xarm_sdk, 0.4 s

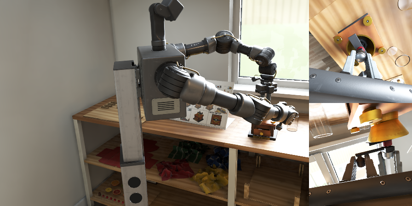R 715 134 173, 29 95 -15, -96 29 1, 20. L 657 170 185, 0 0 -100, 97 22 0, 24. Base. Camera -94 -1281 755, 8 94 -33, 99 -11 -6
right.set_servo_cartesian([715.1, 134.3, 173.0, 174.6, 81.1, -112.3])
right.set_gripper_position(157)
left.set_servo_cartesian([657.0, 170.2, 184.6, -179.9, 0.1, 102.9])
left.set_gripper_position(188)
base.move(0.0, 0.0, 0.0)

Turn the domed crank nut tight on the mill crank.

right.set_servo_cartesian([714.9, 134.5, 172.6, 174.1, 81.1, -112.7])
right.set_gripper_position(0)
left.set_servo_cartesian([657.2, 170.8, 185.0, -180.2, 0.0, 48.5])
left.set_gripper_position(0)
